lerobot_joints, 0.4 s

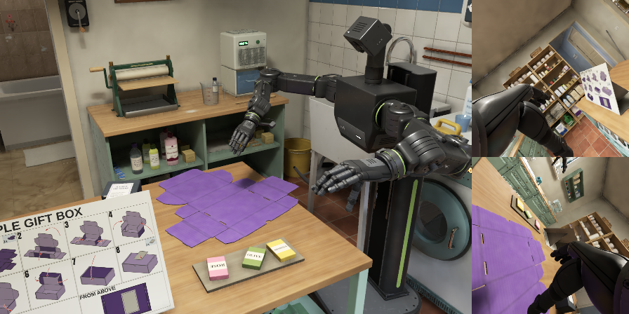R joints 94 50 -99 117 51 -35 22, 543 -69 154, 45 8 -89, 44 85 30, 81, tips 13 -10 103, 18 89 104, 3 90 105, -11 90 102, -24 88 86. L joints 85 82 -57 60 110 -46 -34, 557 643 341, 61 0 -79, -79 0 -61, 81, tips 13 10 103, 18 -89 104, 3 -90 105, -11 -90 102, -24 -88 86. Torso joints 666. Base. Camera 943 1295 765, -25 -88 -41, -96 28 -3
{"right_j1.pos": 94.1, "right_j2.pos": 50.2, "right_j3.pos": -98.6, "right_j4.pos": 117.5, "right_j5.pos": 51.3, "right_j6.pos": -34.7, "right_j7.pos": 22.3, "right_grip.pos": 100, "right_thumb_x.pos": 12.6, "right_thumb_y.pos": -10.4, "right_thumb_z.pos": 103.3, "right_index_x.pos": 17.7, "right_index_y.pos": 89.1, "right_index_z.pos": 104.2, "right_middle_x.pos": 3.3, "right_middle_y.pos": 89.7, "right_middle_z.pos": 105.2, "right_ring_x.pos": -10.5, "right_ring_y.pos": 90.1, "right_ring_z.pos": 102.1, "right_little_x.pos": -23.7, "right_little_y.pos": 88.0, "right_little_z.pos": 85.7, "left_j1.pos": 84.6, "left_j2.pos": 82.0, "left_j3.pos": -57.0, "left_j4.pos": 59.6, "left_j5.pos": 110.4, "left_j6.pos": -45.8, "left_j7.pos": -33.8, "left_grip.pos": 100, "left_thumb_x.pos": 12.7, "left_thumb_y.pos": 10.3, "left_thumb_z.pos": 103.3, "left_index_x.pos": 17.7, "left_index_y.pos": -89.0, "left_index_z.pos": 104.3, "left_middle_x.pos": 3.3, "left_middle_y.pos": -89.5, "left_middle_z.pos": 105.3, "left_ring_x.pos": -10.5, "left_ring_y.pos": -90.1, "left_ring_z.pos": 102.1, "left_little_x.pos": -23.6, "left_little_y.pos": -87.9, "left_little_z.pos": 85.7, "t1.pos": 666.4, "forward.pos": 0.0, "left.pos": 0.0, "turn_left.pos": 0.0}

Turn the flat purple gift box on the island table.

{"right_j1.pos": 92.4, "right_j2.pos": 49.5, "right_j3.pos": -97.7, "right_j4.pos": 117.5, "right_j5.pos": 65.1, "right_j6.pos": -43.8, "right_j7.pos": 34.0, "right_grip.pos": 100, "right_thumb_x.pos": 12.5, "right_thumb_y.pos": -10.3, "right_thumb_z.pos": 103.3, "right_index_x.pos": 17.8, "right_index_y.pos": 89.0, "right_index_z.pos": 104.3, "right_middle_x.pos": 3.3, "right_middle_y.pos": 89.6, "right_middle_z.pos": 105.3, "right_ring_x.pos": -10.6, "right_ring_y.pos": 89.9, "right_ring_z.pos": 102.2, "right_little_x.pos": -23.7, "right_little_y.pos": 87.8, "right_little_z.pos": 85.8, "left_j1.pos": 84.6, "left_j2.pos": 82.0, "left_j3.pos": -57.0, "left_j4.pos": 59.6, "left_j5.pos": 110.4, "left_j6.pos": -45.8, "left_j7.pos": -33.8, "left_grip.pos": 100, "left_thumb_x.pos": 12.6, "left_thumb_y.pos": 10.3, "left_thumb_z.pos": 103.3, "left_index_x.pos": 17.8, "left_index_y.pos": -89.0, "left_index_z.pos": 104.3, "left_middle_x.pos": 3.3, "left_middle_y.pos": -89.5, "left_middle_z.pos": 105.3, "left_ring_x.pos": -10.6, "left_ring_y.pos": -90.1, "left_ring_z.pos": 102.1, "left_little_x.pos": -23.7, "left_little_y.pos": -87.9, "left_little_z.pos": 85.7, "t1.pos": 666.4, "forward.pos": 0.0, "left.pos": 0.0, "turn_left.pos": 0.0}
